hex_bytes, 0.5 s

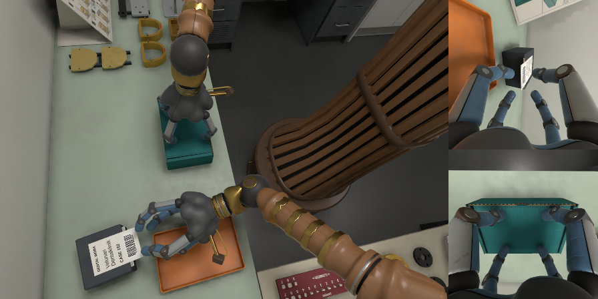R -30 694 381, -3 100 -1, -54 -3 -84, 107, tips 0 -63 179, 63 0 179, 0 63 179, -64 0 179. L -99 691 54, -87 34 -35, 4 -66 -75, 59, tips 0 39 179, 39 0 179, 0 -39 179, -39 0 179. Base. Camera 1624, 11 91 40, 99 -12 0

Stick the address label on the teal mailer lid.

7128E655C8608737FFAC98009168016FA8008008016F88019087FF8017F07FB8C3800800800D5F80075C80275D8008058008B27FE89E800805800800800
